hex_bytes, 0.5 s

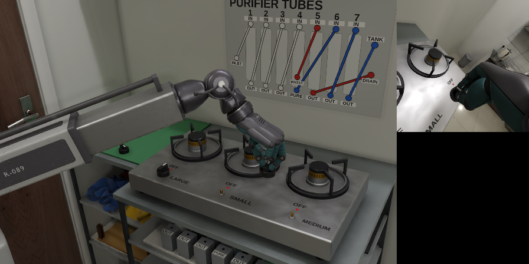R 136 510 850, 0 100 -1, 93 -1 -37, 7, tips 16 37 121, 23 60 122, 7 58 122, -8 28 65, -16 31 57. Base. Camera 706, -3 44 90, 100 7 0

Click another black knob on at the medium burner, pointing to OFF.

62AB1D9F98067EB9BAFFF800800800800800800800800800800800800800800800800800800
